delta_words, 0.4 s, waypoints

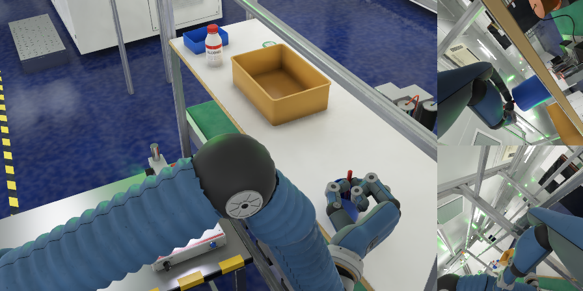R 252 484 307, -55 5 83, 82 -13 55, 154, tips 26 -17 196, 37 167 199, 7 168 200, -22 168 194. L 253 764 792, -15 -14 98, -99 9 -13, 0, tips 30 -60 177, 33 -89 178, 11 -72 101, -19 -69 90. Camera 885, -4 63 77, 100 6 0

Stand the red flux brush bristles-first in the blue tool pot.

R near 1 tipaway 0 L down 6 near 1 tipaway 0t501491496i502509496m500500500r500501500
